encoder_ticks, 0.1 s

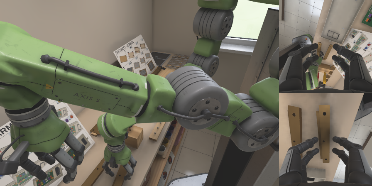R joints -31 5 58 33 40 -119 -82, 503 52 47, -1 0 -100, -90 45 0, 38, tips 18 -27 146, 18 27 146, -18 27 146, -18 -27 146. L joints 0 41 70 7 108 161 -90, 626 202 334, 0 0 -100, 95 -30 0, 39, tips 18 27 147, 18 -27 147, -18 -27 147, -18 27 147. Torso joints 785. Base. Camera 484 453 676, -13 -82 -56, -98 18 -3
1698,2110,2711,2419,2506,692,1111,38,18,-27,146,18,27,146,-18,27,146,-18,-27,146,2052,2517,2841,2123,3278,3883,1027,39,18,27,147,18,-27,147,-18,-27,147,-18,27,147,785,0,0,2048

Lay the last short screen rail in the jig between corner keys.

1697,2117,2679,2421,2485,729,1091,38,18,-27,146,18,26,146,-18,26,146,-18,-26,146,2052,2517,2842,2123,3278,3883,1027,39,18,27,147,18,-28,147,-18,-28,147,-18,28,147,785,0,0,2048
